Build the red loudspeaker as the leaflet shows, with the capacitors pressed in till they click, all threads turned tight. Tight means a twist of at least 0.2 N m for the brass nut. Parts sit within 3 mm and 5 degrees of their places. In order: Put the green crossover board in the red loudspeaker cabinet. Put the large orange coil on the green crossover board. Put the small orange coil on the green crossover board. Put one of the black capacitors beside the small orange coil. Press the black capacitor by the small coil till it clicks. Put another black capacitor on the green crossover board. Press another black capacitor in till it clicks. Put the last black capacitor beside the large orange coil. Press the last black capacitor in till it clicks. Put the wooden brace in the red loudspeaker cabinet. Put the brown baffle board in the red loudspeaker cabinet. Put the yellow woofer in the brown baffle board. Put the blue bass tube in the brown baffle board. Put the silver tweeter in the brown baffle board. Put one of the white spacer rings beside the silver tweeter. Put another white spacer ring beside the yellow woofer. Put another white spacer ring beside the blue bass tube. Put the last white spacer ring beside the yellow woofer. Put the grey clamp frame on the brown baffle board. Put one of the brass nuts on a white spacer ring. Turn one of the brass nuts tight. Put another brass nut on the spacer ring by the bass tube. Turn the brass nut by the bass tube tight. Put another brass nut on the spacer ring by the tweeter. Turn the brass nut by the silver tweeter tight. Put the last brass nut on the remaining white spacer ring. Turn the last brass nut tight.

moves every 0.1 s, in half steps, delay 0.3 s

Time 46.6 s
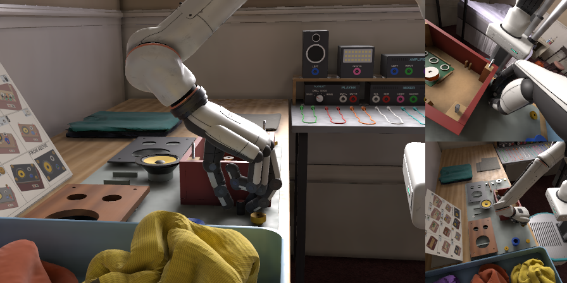C513 R512575469500599514600501496020t521545677i534587678m509587678r486557594l470556585e562451468

Rt500505500i500495500m500496500
Ri500495500m500496500
Rt500504500i500494500m500495500
Rt500504500i500494500m500495500
Rt500504500i500494500m500495500
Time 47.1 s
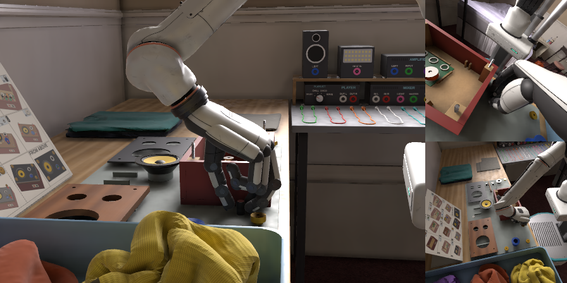C513 R512575469499599514600501496013t521549677i534583678m509584678r486557594l470556585e562451468

Rt500501500i500498500m499500500
Rt500505498i499498499m499498499r500500498l500500499
Rt501510497i498496498m499496498r500500496l500500496
Rt501511497i498495498m500495498r500500496l501500496
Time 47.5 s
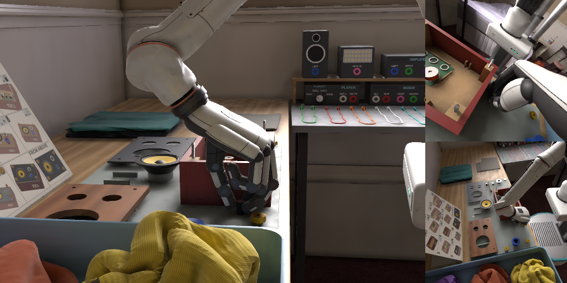C513 R512575469499599514600501496007t521551677i534578679m509581678r486557594l470556585e562451468

R503492502t501508498i499496498m500496498r500500496l501501496
R503468502t501508498i499495498m500496498r500500496l501501496
R502438504r500500496
R503414510500504500500r500501496l500501497
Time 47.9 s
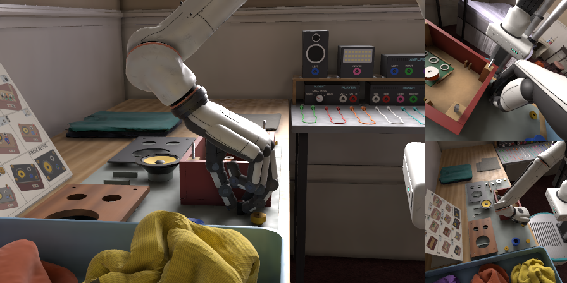C513 R512574469500599514600501496006t521552676i533578678m509580678r486557589l470556580e563451468

R503400517500508500500t501510497i499494498m500495498r500501496l500501497
R505400531500512500500t501511497r500501496l500501497
R506406546500518497500t501512496i499493498m500494498r499501496l500501497
R505426564500524497500l500501497
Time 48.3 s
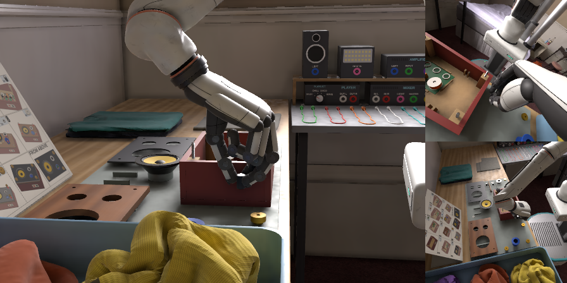C513 R513554471499599513600502492005t521552677i534578678m509580678r486557584l470558576e570444471

R507450578500530497500r499502498l500501498
R509476589500534497500m499494497
R510496594498536499500
R510514594500538500500r500502499
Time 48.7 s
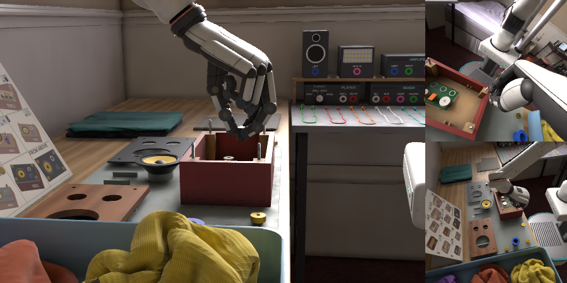C513 R514540486502599511596501473005t521553676i534578678m509580678r486559580l469559573e576440478

R511526596501538498500
R511534593498536499500
R510540594500536500500
R511548593502534501500
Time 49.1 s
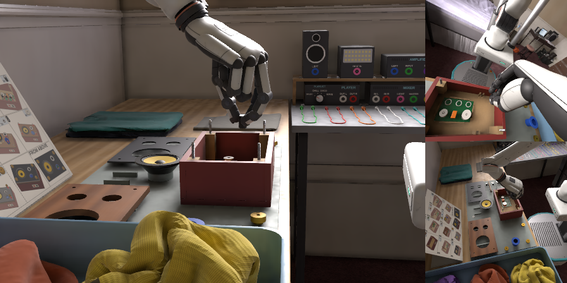C513 R516543504506599509586499450004t521553676i534577678m508580678r486560580l469559572e574442488

R510556587499532502500
R508562573499528502500
R507566558500522503500
R505562536503514502500
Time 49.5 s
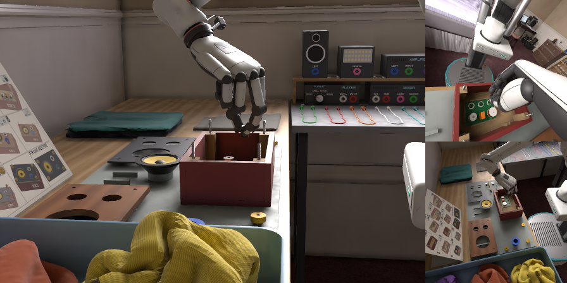C513 R518556526509599505568498427004t521553676i534577678m508580678r486561580l469559572e570448501

R504548518503506502500
R502526504
R501506498
hold
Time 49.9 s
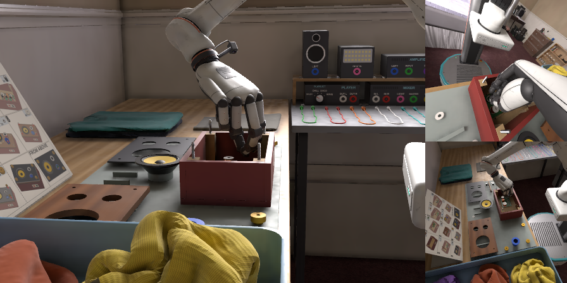C513 R519568533509599505560498420004t521553676i534577678m508580678r486561580l469559572e567454509

hold
hold
hold
hold
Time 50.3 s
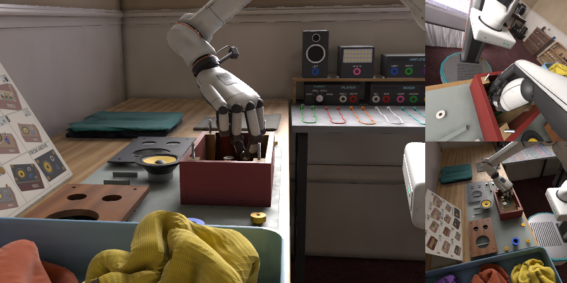C513 R518569533508600505561499421004t521553676i534577678m508580678r486561580l469559572e567454509

R500500497
hold
R501498498
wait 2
R502500501
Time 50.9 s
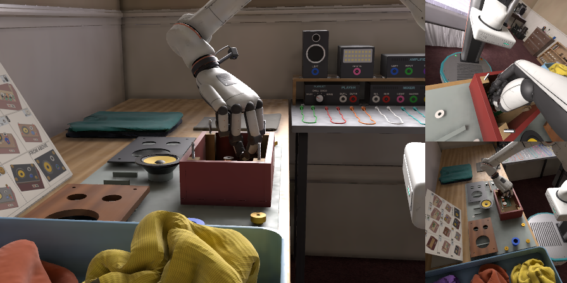C513 R518569532508600505561499421004t521553676i534577678m508580678r486561580l469559572e567454509

R502502501
R503504500
R503504500
R503504500
R502504501
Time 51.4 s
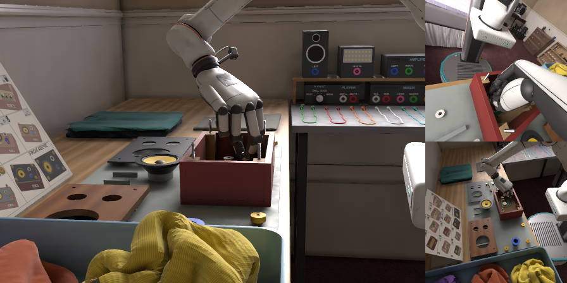C513 R518569532508600505561499421004t521553676i534577678m508580678r486561580l469559572e567454509

R503504500
R500504500499500502500
R501504498
Rt500510497m500493497
